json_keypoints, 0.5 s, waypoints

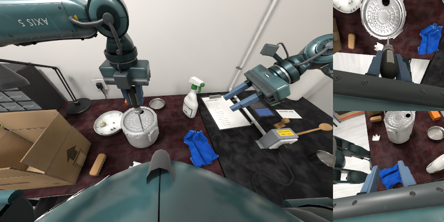R 368 -227 329, -1 71 -71, 100 1 0, 42. L 379 85 338, 2 0 -100, -9 -100 0, 28. Base. Head -2 47. Camera 108 -4 576, 68 -3 -74, -4 -100 0
{"right": {"points": [368.8, -312.3, 413.7, 337.0, -227.7, 328.9, 398.9, -227.1, 329.0]}, "left": {"points": [376.4, 85.3, 458.4, 376.8, 61.7, 338.4, 380.9, 109.1, 338.5]}, "base": [0.0, 0.0, 0.000], "head": [-0.044, 0.827]}

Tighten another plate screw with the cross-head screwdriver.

{"right": {"points": [369.0, -312.2, 413.5, 337.2, -227.6, 328.6, 399.1, -226.9, 328.7]}, "left": {"points": [375.1, 86.1, 462.0, 375.9, 75.7, 342.0, 375.4, 96.6, 342.0]}, "base": [-0.1, 0.0, 0.000]}
